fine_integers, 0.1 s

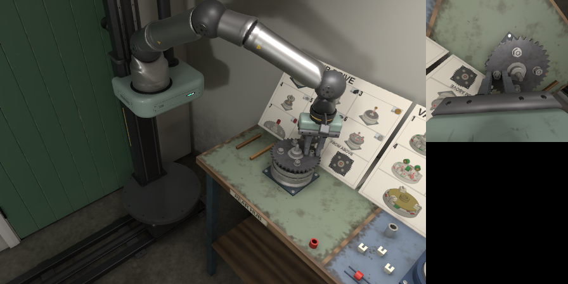R 692 172 911, 1 0 -100, -72 -69 -1, 23. Base. Camera 1063 -514 1559, -59 48 -65, 62 78 1
69228,17228,91100,-28868,12328,-127,2310,0,0,0

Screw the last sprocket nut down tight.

69151,17259,91063,-31087,4569,-98,2309,0,0,0
